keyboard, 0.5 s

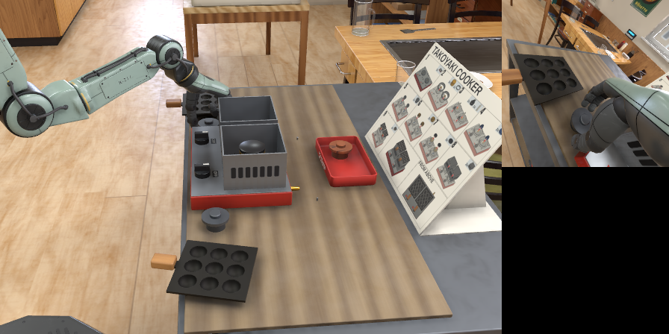R -113 679 1311, 0 100 0, 82 0 58, 66, tips 19 14 148, 31 99 150, 8 99 150, -13 49 79. Camera 719, 0 53 85, 100 0 0

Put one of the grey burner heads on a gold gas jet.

> x28 thumb 1 12 -1 index -1 -8 -1 middle 0 -8 -1
